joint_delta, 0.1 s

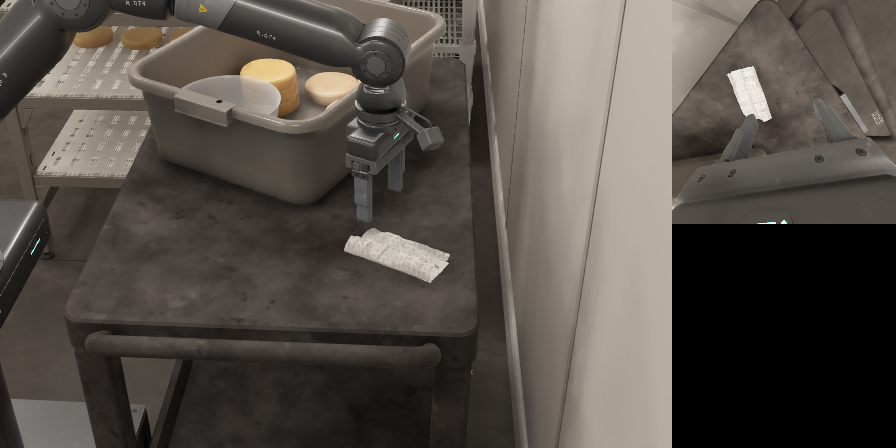R joints -3 40 -9 66 6 74 20, 745 -33 1003, 0 0 -100, -44 -90 0, 80. Camera 795 -1216 1781, -8 82 -57, 100 8 -2

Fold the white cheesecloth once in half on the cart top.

done
